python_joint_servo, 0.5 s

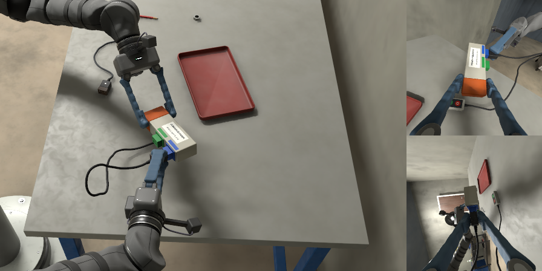R joints 35 90 -67 99 -6 57 -54, 475 -376 154, 51 84 -19, -2 -20 -98, 16. L joints 49 1 -53 82 -128 71 -50, 522 -249 135, 2 -86 -52, -100 -5 6, 55. Camera 254 -914 1056, 30 50 -81, 90 -43 7
right.servo_j([0.604, 1.572, -1.169, 1.734, -0.107, 0.993, -0.938])
right.gripper.move(0.016)
left.servo_j([0.847, 0.013, -0.916, 1.438, -2.241, 1.236, -0.875])
left.gripper.move(0.055)

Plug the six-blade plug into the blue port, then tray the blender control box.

right.servo_j([0.595, 1.566, -1.154, 1.734, -0.099, 0.983, -0.941])
right.gripper.move(0.000)
left.servo_j([0.867, 0.016, -0.938, 1.436, -2.213, 1.252, -0.897])
left.gripper.move(0.045)
